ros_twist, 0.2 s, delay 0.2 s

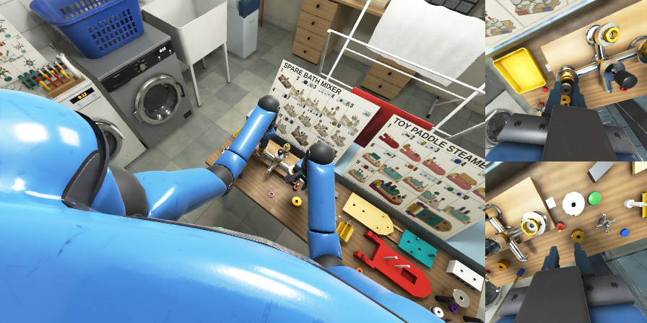R 455 -70 131, 0 0 -100, -50 -87 0, 32. L 585 136 120, -1 0 -100, -76 -65 0, 21. Base. Camera 91 24 868, 44 18 -88, 39 -92 0

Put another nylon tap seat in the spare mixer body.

right_twist: {linear: {x: 0.000, y: 0.000, z: 0.000}, angular: {x: 0.00, y: 0.00, z: 0.00}}
right_gripper: {position: 0.032}
left_twist: {linear: {x: 0.000, y: 0.000, z: 0.000}, angular: {x: 0.00, y: 0.00, z: 0.00}}
left_gripper: {position: 0.017}
cmd_vel: {linear: {x: 0.000, y: 0.000}, angular: {z: 0.00}}
